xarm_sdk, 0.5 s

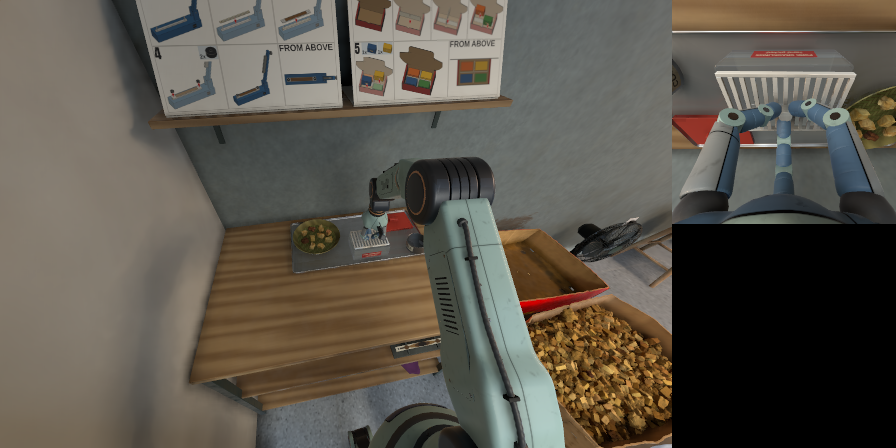R 630 -40 92, 15 1 -99, 49 87 8, 11, tips 0 -12 146, 13 7 146, -12 7 146. Base. Camera 50 196 747, 71 -12 -70, -17 -99 0
arm.set_servo_cartesian([630.1, -39.9, 91.7, 175.3, 7.5, 150.2])
arm.set_gripper_position(67)
arm.move_thumb(0.0, -12.1, 145.6)
arm.move_index(13.0, 7.2, 145.9)
arm.move_middle(-12.1, 6.7, 146.1)
base.move(0.0, 0.0, 0.0)

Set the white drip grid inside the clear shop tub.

arm.set_servo_cartesian([630.5, -40.9, 46.6, 175.5, 6.7, 150.9])
arm.set_gripper_position(0)
arm.move_thumb(0.0, -7.8, 143.6)
arm.move_index(3.0, 3.2, 140.8)
arm.move_middle(-3.1, 3.7, 142.0)
base.move(0.1, 0.0, 0.0)
